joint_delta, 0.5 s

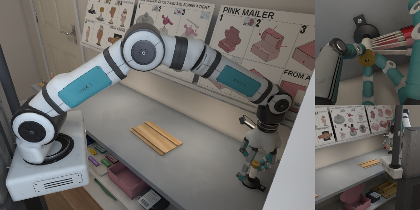R joints 14 49 69 1 62 33, 712 -161 91, 1 1 -100, 68 -74 0, 21, tips 0 -18 146, 89 -29 145, 12 13 146, -10 16 146, -90 -29 145. Torso joints 607. Base. Camera 203 -615 654, 27 82 -50, 95 -31 1

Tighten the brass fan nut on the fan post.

R500497503499499504506t500497500i501500500m502503500r498503500l499500500 B500500500
